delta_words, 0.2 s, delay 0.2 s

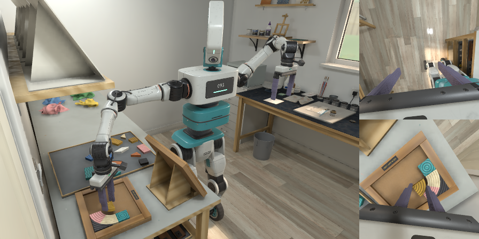R -293 737 779, 0 100 0, -26 0 -97, 45. L 567 422 1278, 0 100 0, -83 0 -56, 128. Base. Camera 804, 0 41 91, 100 -1 0

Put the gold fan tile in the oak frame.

R right 2 down 3 near 3 tipaway 0 close 10 L right 0 B500500500
